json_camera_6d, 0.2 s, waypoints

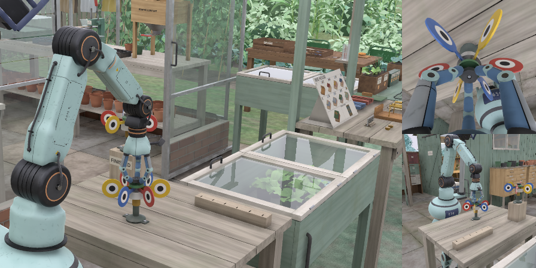R -215 147 1886, -5 96 29, 1 29 -96, 25, tips 0 -20 146, 17 10 146, -19 9 146. Base. Camera 852, 5 -96 -29
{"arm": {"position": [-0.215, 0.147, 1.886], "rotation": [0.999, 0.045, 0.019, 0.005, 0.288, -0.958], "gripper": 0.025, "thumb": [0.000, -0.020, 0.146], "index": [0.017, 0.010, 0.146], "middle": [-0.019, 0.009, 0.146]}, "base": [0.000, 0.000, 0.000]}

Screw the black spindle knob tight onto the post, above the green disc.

{"arm": {"position": [-0.215, 0.147, 1.886], "rotation": [0.951, 0.133, -0.277, -0.304, 0.260, -0.917], "gripper": 0.011, "thumb": [0.000, -0.017, 0.145], "index": [0.013, 0.008, 0.145], "middle": [-0.015, 0.007, 0.145]}, "base": [0.000, 0.000, 0.000]}
